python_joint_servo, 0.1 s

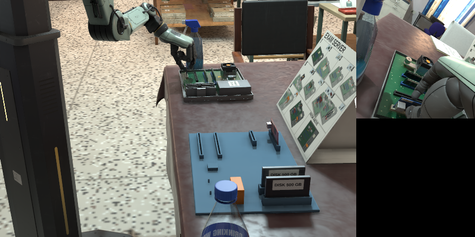R joints -28 18 73 -44 -84 89, 638 133 831, 14 -7 -99, 54 -83 13, 5, tips 19 40 148, 21 75 149, 8 52 86, -14 51 74. Torso joints 730. Base. Camera -669 -1157 1398, 64 66 -40, 71 -70 -2
arm.servo_j([-0.497, 0.321, 1.270, -0.774, -1.472, 1.548])
arm.gripper.move(0.005)
arm.move_thumb(0.019, 0.040, 0.148)
arm.move_index(0.021, 0.075, 0.149)
arm.move_middle(0.008, 0.052, 0.086)
arm.move_ring(-0.014, 0.051, 0.074)
torso.move(0.730)
base.move(0.000, 0.000, 0.000)

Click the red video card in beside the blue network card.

arm.servo_j([-0.489, 0.305, 1.351, -0.770, -1.512, 1.498])
arm.gripper.move(0.001)
arm.move_thumb(0.020, 0.044, 0.147)
arm.move_index(0.021, 0.072, 0.149)
arm.move_middle(0.008, 0.052, 0.087)
arm.move_ring(-0.014, 0.049, 0.078)
base.move(0.000, 0.000, -0.001)
